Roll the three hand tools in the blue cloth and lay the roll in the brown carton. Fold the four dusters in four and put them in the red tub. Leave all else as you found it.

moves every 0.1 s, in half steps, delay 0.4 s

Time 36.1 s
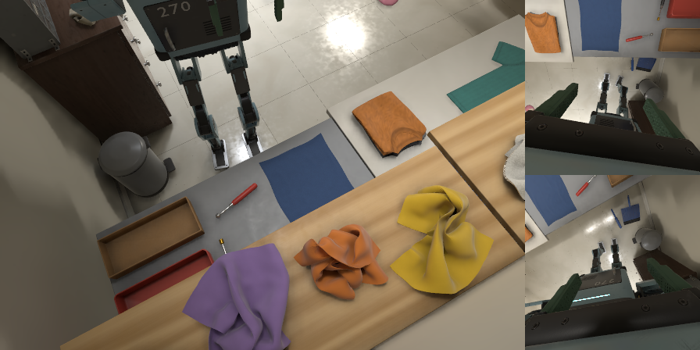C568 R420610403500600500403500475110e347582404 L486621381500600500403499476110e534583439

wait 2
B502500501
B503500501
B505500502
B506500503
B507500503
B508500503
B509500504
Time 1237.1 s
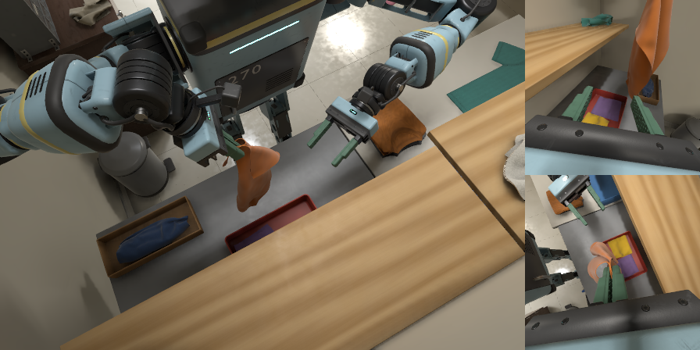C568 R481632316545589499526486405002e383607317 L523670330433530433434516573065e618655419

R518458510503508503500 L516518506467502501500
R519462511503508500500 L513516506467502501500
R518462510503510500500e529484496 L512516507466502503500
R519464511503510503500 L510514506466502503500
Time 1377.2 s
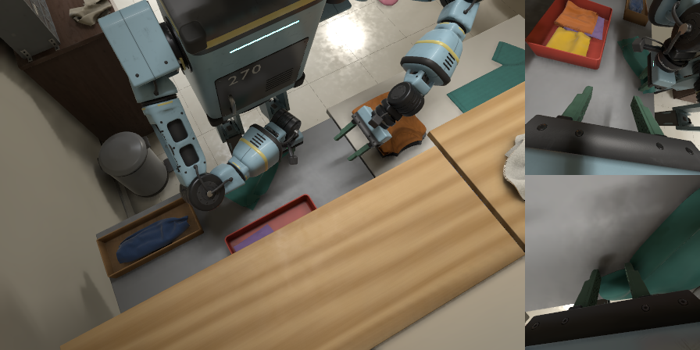C568 R505760373500600500411500454041e448695321 L547721358433567469455497589065e621652435

hold
hold
hold
hold
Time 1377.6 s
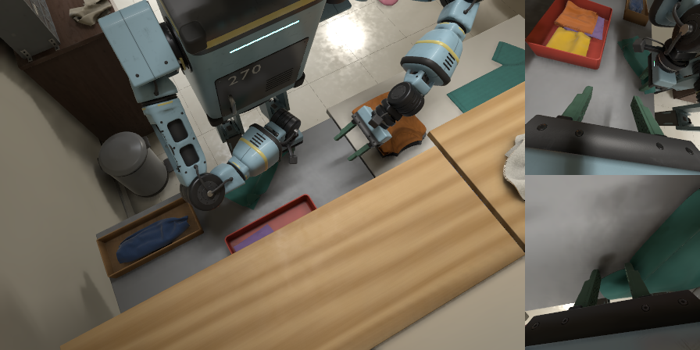C568 R505760373500600500411500454041e448695321 L547721358433567469455497589065e621652435

hold
hold
hold
hold
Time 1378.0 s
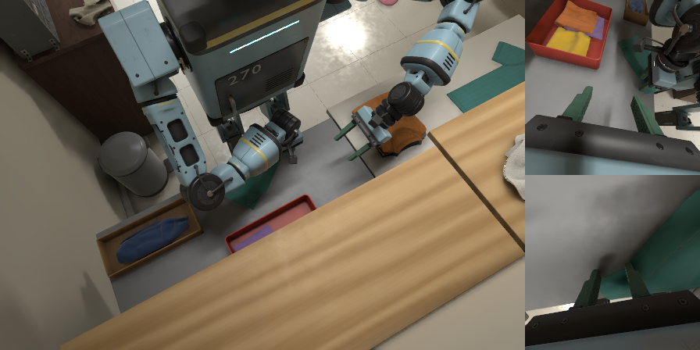C568 R505760373500600500411500454041e448695321 L547721358433567469455497589065e621652435

hold
hold
hold
R505472491500498500500e506482487
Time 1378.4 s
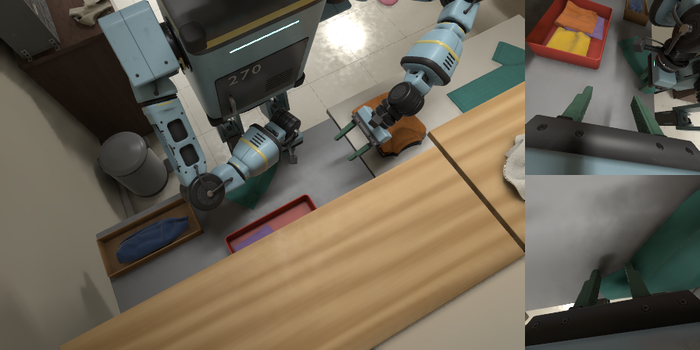C568 R505760373500600500411500454041e448695321 L547721358433567469455497589065e621652435

R504444480500496500500e506468474
R483440473500492500500e486464467
R458454472500488500500e464468465
R445470469500482500500
R439488470502478501500
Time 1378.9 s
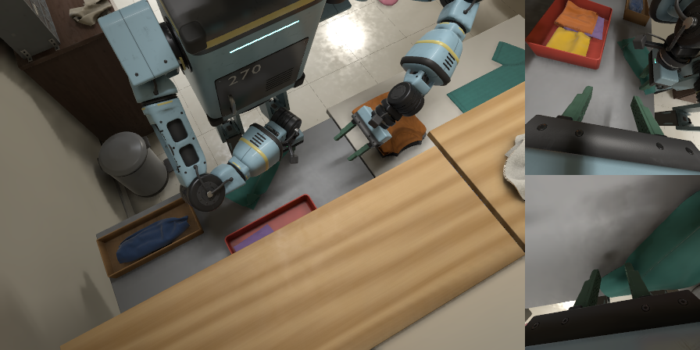C568 R505757373500600500411500453041e449694320 L547721358433567469455497589065e621652435

R435496469502478501500
R432498466500478500500
R427498465499478502500e427464475
R427498465499476502500e426460480
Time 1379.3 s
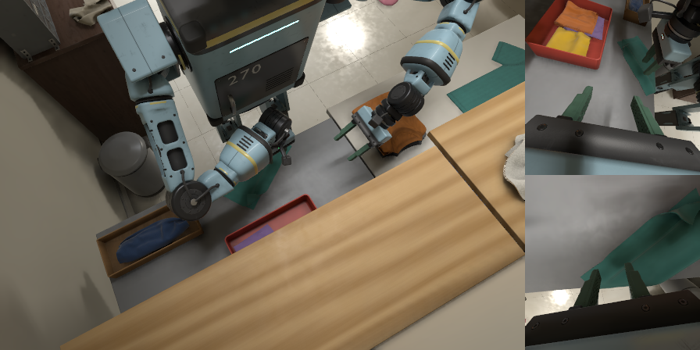C568 R496747365500600500417500443041e442686312 L547721358433567469455497589065e620652435

R429500466500476500500e422464484
R432504469500478500500e421466491
R434510470500478500500
R435516469500476500500
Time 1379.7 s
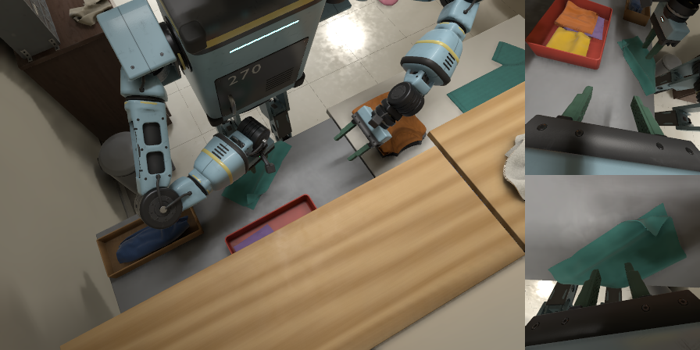C568 R482746359500600500427500432041e427680306 L547721358433567469455497589065e620652435

R432526472500476503500
R438526474499480502500
R462516483500488500500
R487506494
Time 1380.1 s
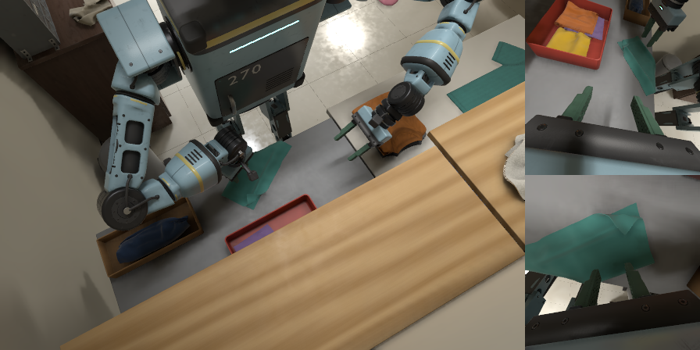C568 R465748351501600500442500418041e409672305 L547721358433567468455497589065e621652435

hold
hold
hold
R498504499
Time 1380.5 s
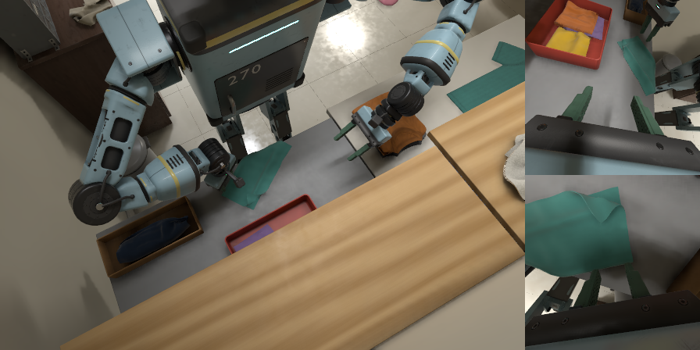C568 R455752347500600500453500412041e395668307 L547721358433567469455497589065e621652435

R497510500
R497512500
R497510500
R498510499e504500498
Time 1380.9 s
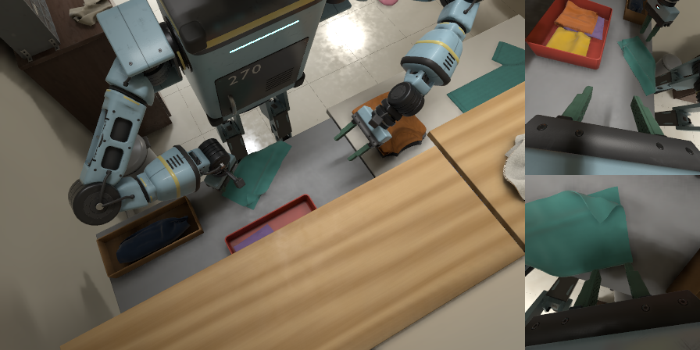C568 R455752346500600500453500412041e395668307 L547721358433567469455497589065e621652435

R498510499
R498510499
R497512500
R499512502
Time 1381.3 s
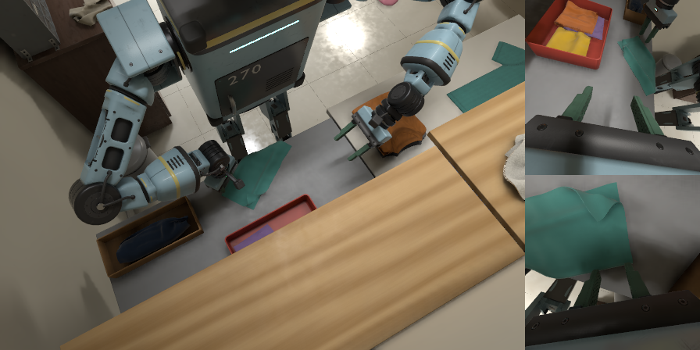C568 R454755346500600500453500412041e395668308 L547721358433567469455497589065e621652435

R500510500
R500510500
R500512500
R500512500
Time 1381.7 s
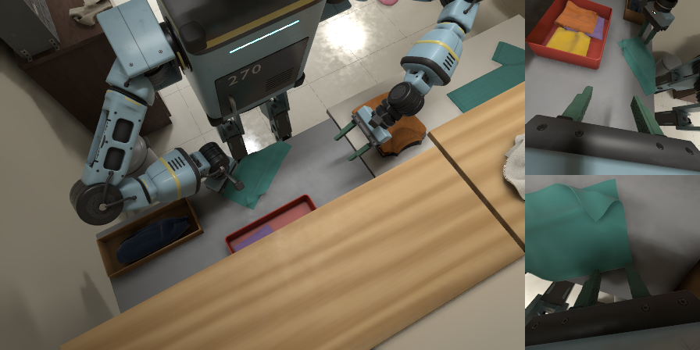C568 R454757346500600500453500412041e395669308 L547721358433567469455497589065e621652435

R500510500
R500510500
R500508500
R500500500
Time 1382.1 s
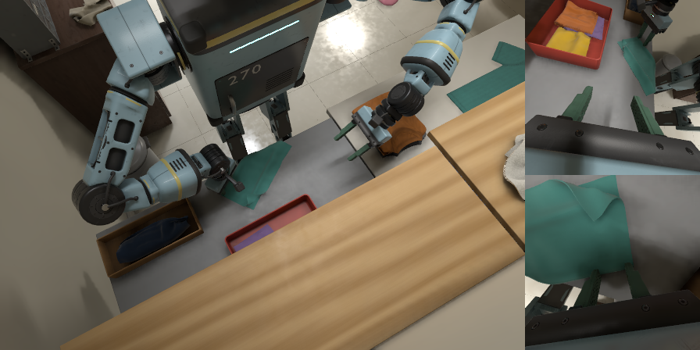C568 R454759346500600500453500412041e395670308 L547721358433567469455497589065e621652435

hold
hold
hold
hold
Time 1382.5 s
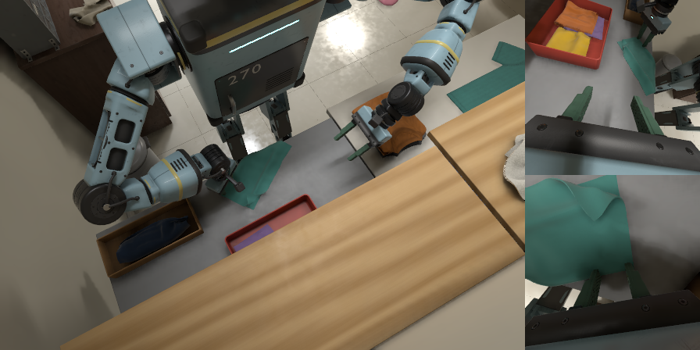C568 R454760346500600500453500412041e396671308 L547721358433567469455497589065e620652435

hold
R500502500500500500495
R500502503
R502504504500500500495
R502504504
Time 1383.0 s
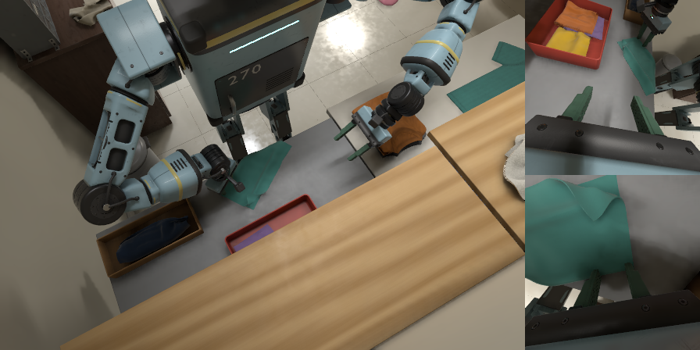C568 R454760346500600500453500412041e396671308 L547721358433567469455497589065e621652435

R500504503500500500497
R500504503
hold
hold
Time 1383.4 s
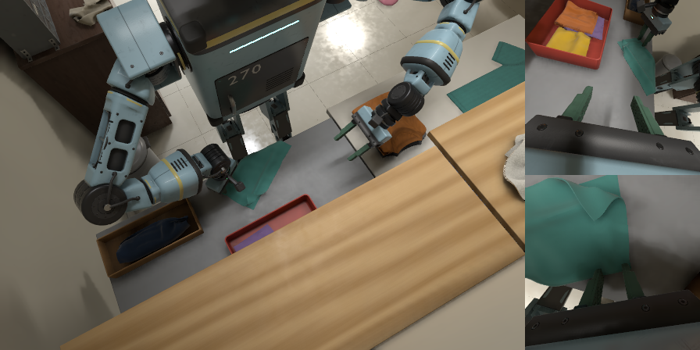C568 R454760346500600500453500412031e396671308 L547721358433567469455497589065e621652435

R500504503503500500495
hold
R500504503500500500495
hold
R500504506
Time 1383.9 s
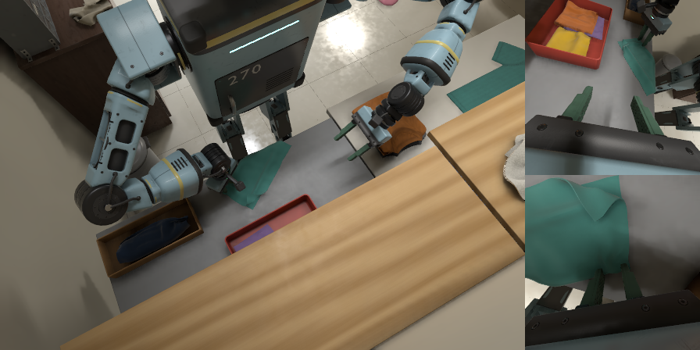C568 R454760347500600499453499412028e396672308 L547721358433567469455497589065e621652435

hold
hold
hold
hold
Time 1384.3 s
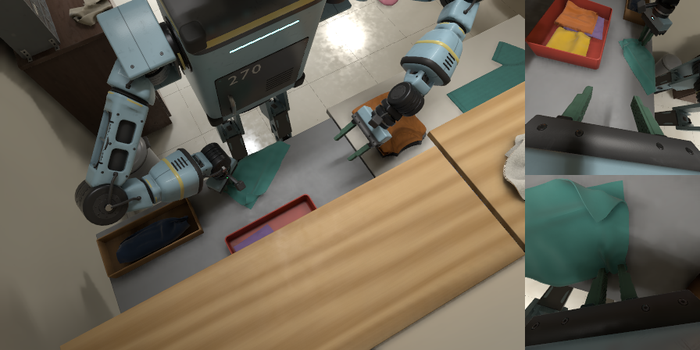C568 R454760347500600499453499412019e396672308 L547721358433567469455497589065e621652435

R499504502502500501495
R500506503
R500504503500500500495
R502504504
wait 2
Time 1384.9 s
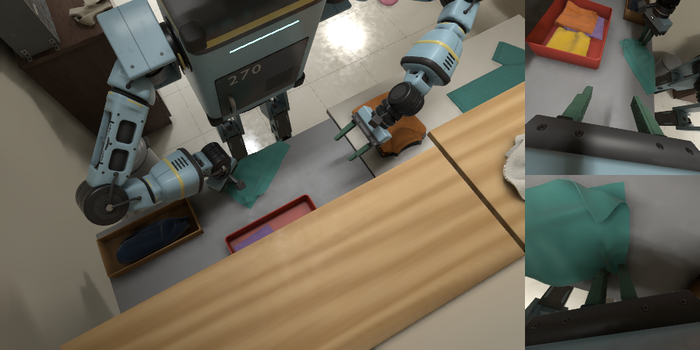C568 R454760347500600499453499412019e397672308 L547721358433567469455497589065e621652435

hold
R500504503503500500497
hold
R500506503500500500497
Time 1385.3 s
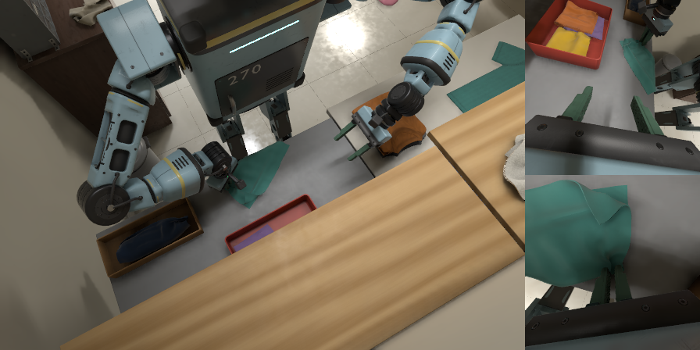C568 R455760348500600499453499412009e397673308 L547721358433567469455497589065e621652435

hold
R500504503
hold
hold
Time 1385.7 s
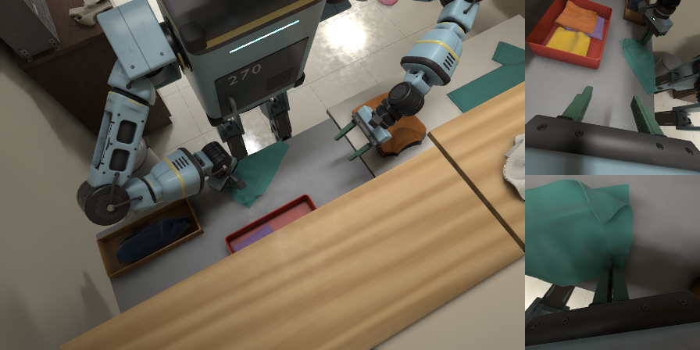C568 R455760348500600500453500412004e397673308 L547721358433567469455497589065e621652435

R497492495502498501504
R493484486
R493478481
R493478481501498498500
R495478481501496498500
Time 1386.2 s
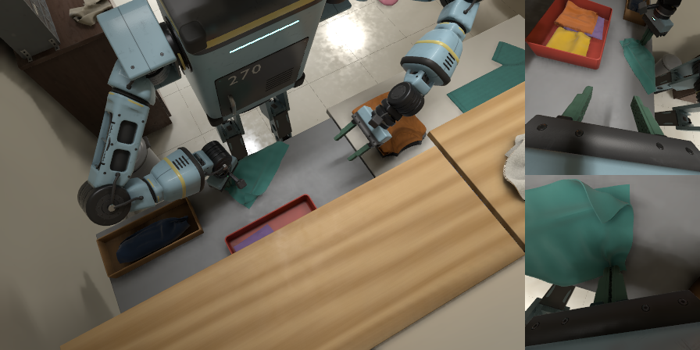C568 R455760349500600500453500412002e397673308 L547721358433567469455497589065e621652435

R495478481502496501500
R497478479500494500500
R496478476500494500500
R495478478500494500500
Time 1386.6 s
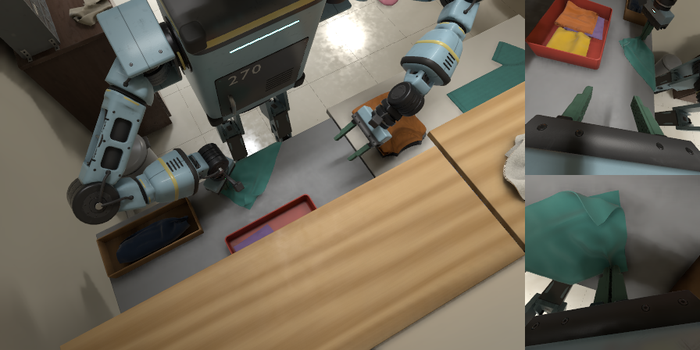C568 R453756345500600500454500411002e394668308 L547721358433567469455497589065e621652435

R495480478500494500500
R498480477500494500500
R499480476500494500500
R496480476500494500500
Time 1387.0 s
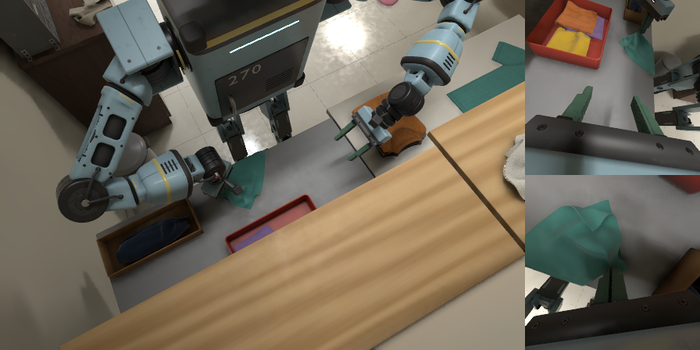C568 R452751340500600501458501409002e390663308 L547721358433567469455497589065e621652435

R496482476500494500500
R499490486
hold
hold
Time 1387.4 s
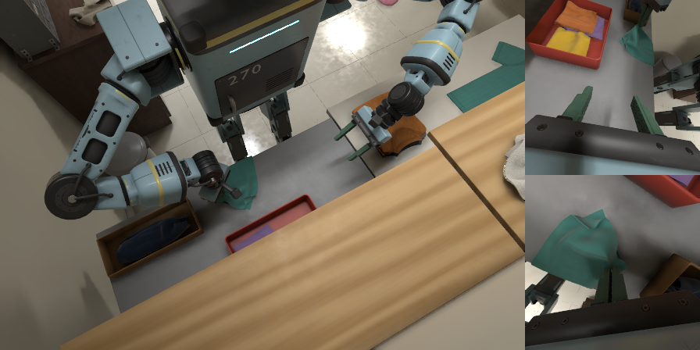C568 R452746334500600501463501407002e387658308 L547721358433567469455497589065e621652435

R500500500
hold
hold
hold
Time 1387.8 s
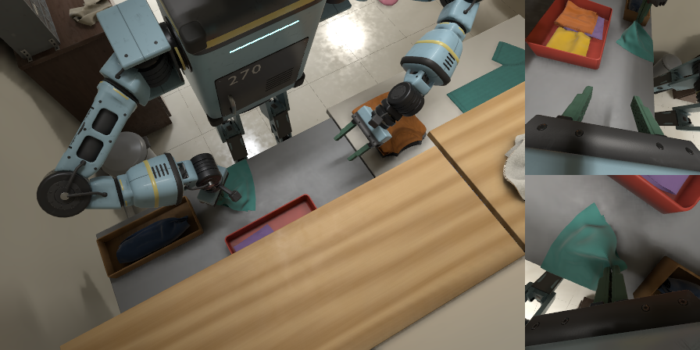C568 R451744332500600501464501407002e385656309 L547721358433567469455497589065e621652435

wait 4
R514478496503498503500e515484489 L503492500495498506500
R525456492506496502500e524474484 L506482502490494515500
R531448492507494504500 L507480504489492517500
R531452494507494504500 L507482504489494517500
